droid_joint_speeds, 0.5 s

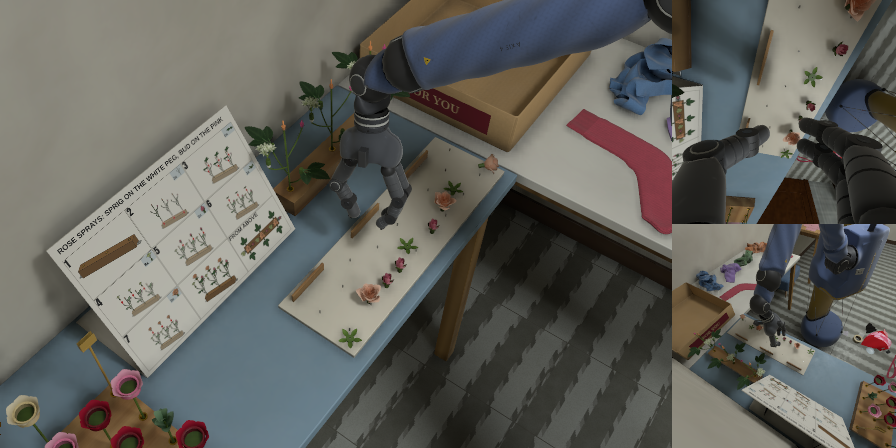R joints -3 147 -60 103 -3 57 -24, 378 -832 150, 9 26 -96, -76 64 10, 37, tips 0 -30 177, 15 29 178, -15 29 178. Torso joints 473. Base. Camera 730 -60 1183, -22 -58 -78, -94 35 0

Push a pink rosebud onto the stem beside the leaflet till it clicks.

[0.32, -0.15, 0.03, 0.26, -0.57, -0.31, -0.36, 0.76, 0.000, 0.000, 0.000, 0.000, 0.000, 0.000, 0.000, 0.000, 0.000, 0.000, 0.000, 0.000, 0.000]
